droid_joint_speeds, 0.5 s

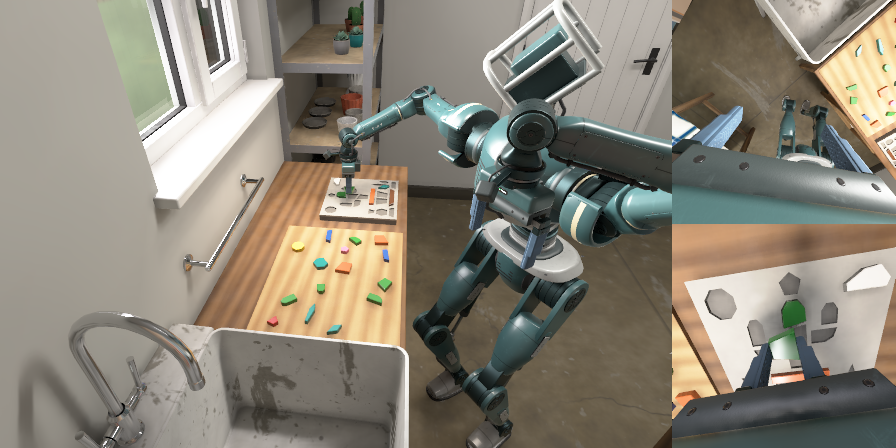R joints 88 109 -111 95 -92 68 16, 232 -611 78, -1 0 -100, -49 -87 0, 35. L joints 149 48 -118 101 -50 101 -132, 381 239 451, 0 0 -100, 0 -100 0, 110. Torso joints 400. Base. Camera 867 614 887, -35 -74 -58, -90 44 -3

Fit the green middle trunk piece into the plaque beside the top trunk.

[-0.03, 0.05, -0.03, -0.04, 0.01, -0.06, 0.10, 1.00, 0.00, 0.00, 0.00, 0.00, 0.00, 0.00, 0.00, 0.00, 0.000, 0.000, 0.000, 0.000]
